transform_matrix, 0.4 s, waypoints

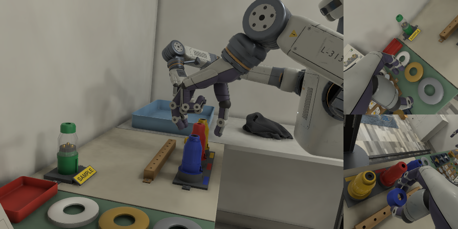R 527 -124 974, 1 0 -100, -58 81 0, 35, tips 15 21 124, 24 71 125, 6 71 125, -10 43 56, -22 41 51. L 416 385 1033, 0 0 -100, -97 26 0, 59, tips 15 -10 124, 24 -84 126, 6 -84 126, -10 -40 66, -21 -39 60. Camera 374 938 1171, 17 -96 -21, -98 -20 9
right matrix: -0.813 -0.583 0.008 0.527 -0.583 0.813 0.001 -0.124 -0.007 -0.004 -1.000 0.974; gripper: 0.035; thumb: 0.015 0.021 0.124; index: 0.024 0.071 0.125; middle: 0.006 0.071 0.125; ring: -0.010 0.043 0.056; little: -0.022 0.041 0.051
left matrix: -0.262 -0.965 -0.002 0.416 -0.965 0.262 0.001 0.385 0.000 0.002 -1.000 1.033; gripper: 0.059; thumb: 0.015 -0.010 0.124; index: 0.024 -0.084 0.126; middle: 0.006 -0.084 0.126; ring: -0.010 -0.040 0.066; little: -0.021 -0.039 0.060

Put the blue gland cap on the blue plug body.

right matrix: -0.488 -0.873 0.005 0.484 -0.873 0.488 0.008 -0.004 -0.009 0.000 -1.000 0.972; gripper: 0.021; thumb: 0.016 0.040 0.120; index: 0.023 0.061 0.123; middle: 0.006 0.062 0.122; ring: -0.010 0.042 0.056
left matrix: -0.261 -0.965 -0.002 0.416 -0.965 0.261 0.000 0.386 0.001 0.002 -1.000 1.033
